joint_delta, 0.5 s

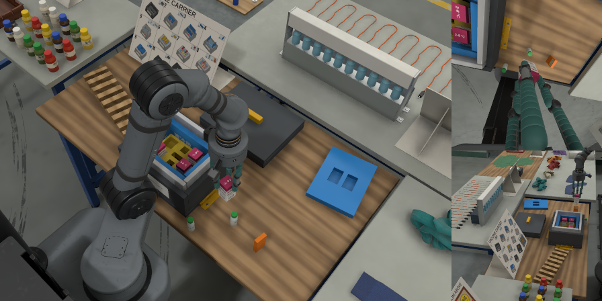R joints -33 47 15 129 -12 42 -84, 456 15 236, -1 -1 -100, 87 -50 0, 42. Torso joints 815. Base. Camera -87 -429 1345, 45 38 -81, 66 -75 2

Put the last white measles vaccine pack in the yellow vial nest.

R395399556404495544649497 B500500500
